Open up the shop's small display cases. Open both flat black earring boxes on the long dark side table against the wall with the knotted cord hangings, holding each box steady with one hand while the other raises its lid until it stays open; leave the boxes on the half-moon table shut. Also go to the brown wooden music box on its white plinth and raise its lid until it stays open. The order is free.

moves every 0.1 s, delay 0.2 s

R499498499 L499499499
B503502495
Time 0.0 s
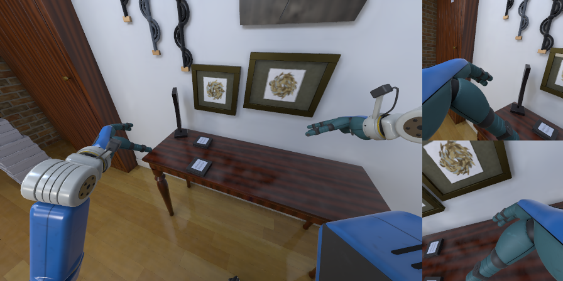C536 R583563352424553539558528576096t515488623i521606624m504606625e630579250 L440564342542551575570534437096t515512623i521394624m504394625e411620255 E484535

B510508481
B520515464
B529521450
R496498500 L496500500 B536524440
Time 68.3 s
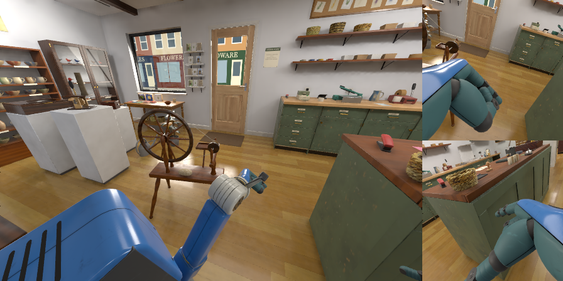C526 R615591285505557582600500494092t520473617i522617619m506544574e571636205 L545591347581557514518500402000t521456581i517453624m506457574e470635296 E542525

hold
hold
hold
hold
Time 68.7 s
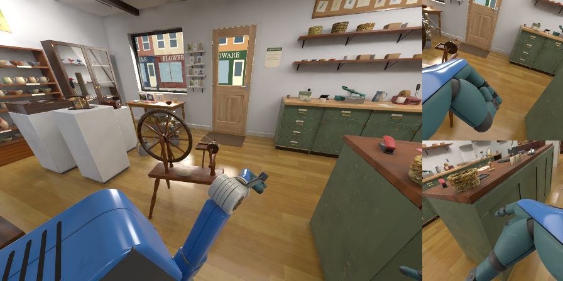C526 R615591285505557582600500494092t520473617i522617619m506544574e573636207 L546591347581557514518500402000t521456581i517453624m506457574e472636297 E542525

hold
hold
hold
B501500501
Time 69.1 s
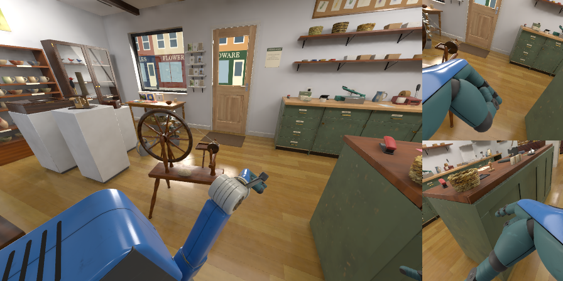C526 R615591285505557582600500494092t520473617i522617619m506544574e573636206 L546591347581557514518500402000t521456581i517453624m506457574e472636297 E542525

B507499504
B517499509
B527498514
B537497519
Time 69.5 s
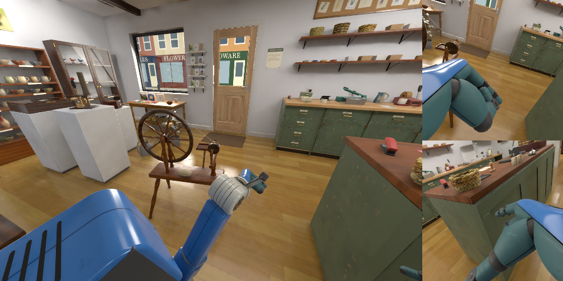C525 R616591285505557582600500494092t520473617i522617619m506544574e572636206 L546591347581557515518500402000t521456581i517453624m506457574e472636297 E542525

B544497524
B551497528
B558496531
B562496533
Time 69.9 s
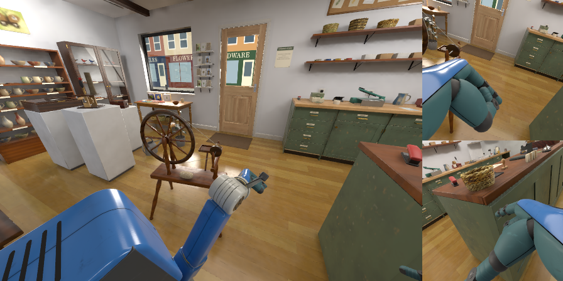C525 R615591285505557582600500494092t520473617i522617619m506544574e573636207 L546591347581557514518500402000t521456581i517453624m506457574e472636297 E542525

B566496535
B567496536
B568496537
B566496536
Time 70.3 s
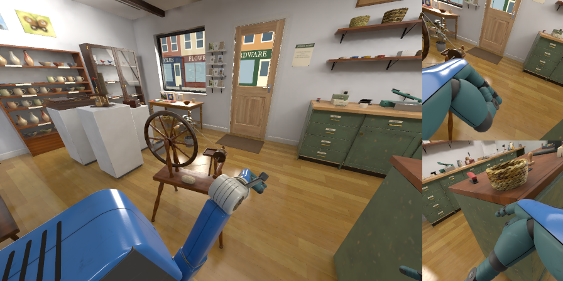C526 R615591285505557582600500494093t520473617i522617619m506544574e570636203 L546591347581557514518500402000t521456581i517453624m506457574e470636295 E542525

B563496534
B560496532
B554497529
B547497525
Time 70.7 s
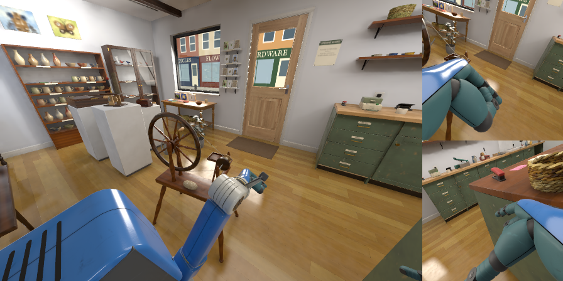C526 R615591285505557582600500494093t520473617i522617619m506544574e570636203 L545591347581557514518500402000t521456581i517453624m506457574e470635295 E542525

B540497521
B531497517
B521498512
B511499506
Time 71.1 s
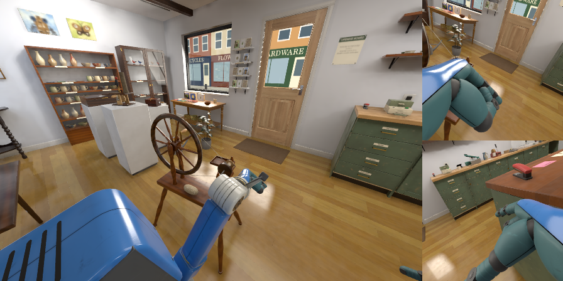C526 R615591285505557582600500494093t520473617i522617619m506544574e571636205 L545591346581557514518499402000t521456581i517453624m506457574e471635295 E542525

hold
B503500500
B508500500
B513500500
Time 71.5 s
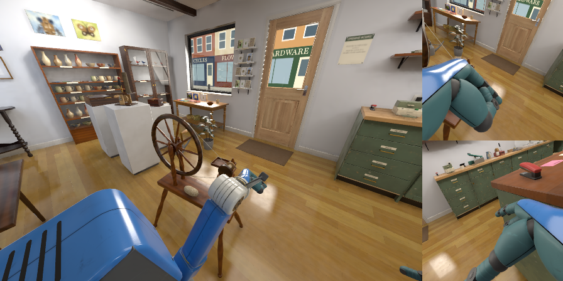C525 R615591285505557582600500494093t520473617i522617619m506544574e573636206 L546591347581557515518500402000t521456581i517453624m506457574e472636297 E542525

B518500500
B522500500
B526500500
B530500501
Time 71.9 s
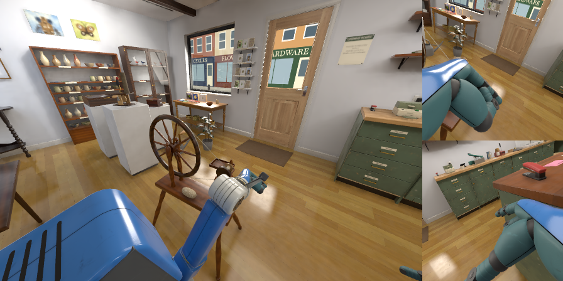C526 R615591285505557582600500494093t520473617i522617619m506544574e573636206 L546591347581557514518500402000t521456581i517453624m506457574e472636297 E542525

B535500501
B539500501
B543500500
B546500500
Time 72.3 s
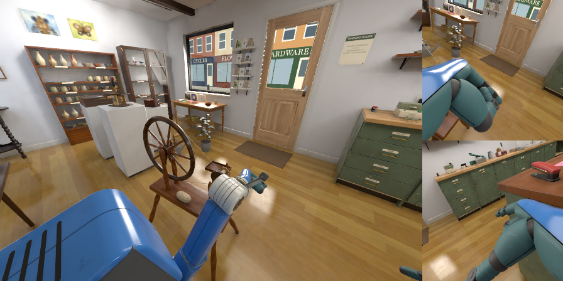C526 R615591285505557582600500494093t520473617i522617619m506544574e573636207 L546591347581557514518500402000t521456581i517453624m506457574e472636297 E542525

B549500501
B553499501
B556499501
B559500501
